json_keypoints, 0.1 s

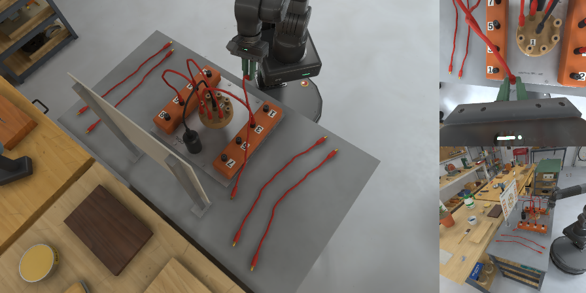R 354 -244 189, 28 -8 -96, -65 -75 -13, 13. Base. Camera 970 -370 981, -43 -2 -90, 17 98 -10
{"arm": {"points": [320.7, -234.5, 303.4, 364.9, -231.7, 190.7, 343.6, -256.3, 186.5]}, "base": [0.0, 0.0, 0.000]}

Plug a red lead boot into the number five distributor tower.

{"arm": {"points": [282.5, -273.1, 295.7, 342.6, -297.2, 194.2, 329.9, -312.9, 192.4]}}
